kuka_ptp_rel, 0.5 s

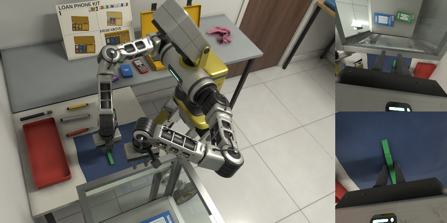R joints 97 -5 -117 70 -73 67 -16, 455 66 15, 0 0 -100, -100 8 0, 19. L joints 113 61 -93 102 104 -104 123, 420 298 233, 0 0 -100, 99 -17 0, 32. Torso joints 352. Base. Camera 698 745 1152, -41 -51 -76, -86 49 13

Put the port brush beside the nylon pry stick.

R: PTP_REL {A1 3.61, A2 1.63, A3 2.01, A4 1.62, A5 0.92, A6 3.25, A7 -3.30}
